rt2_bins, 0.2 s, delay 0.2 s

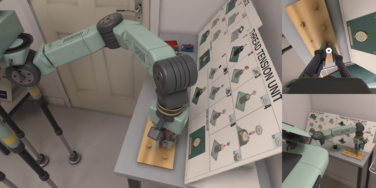R 715 -296 46, 0 0 -100, 82 -57 0, 16. Camera 642 -589 529, 1 71 -70, 100 -4 -2

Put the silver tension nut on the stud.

0 131 143 144 128 128 160 230
